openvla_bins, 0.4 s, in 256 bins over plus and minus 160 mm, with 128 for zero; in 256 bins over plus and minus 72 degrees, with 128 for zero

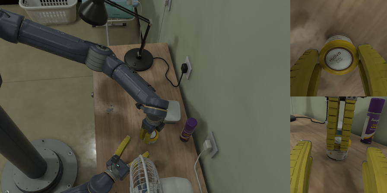R -30 217 1086, 64 -60 48, 76 57 -31, 86. L 26 170 1138, -7 55 83, 68 -59 44, 64. Camera 1093, 7 -55 -84

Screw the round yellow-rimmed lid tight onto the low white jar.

128 128 128 128 128 128 198 128 131 132 128 128 128 124
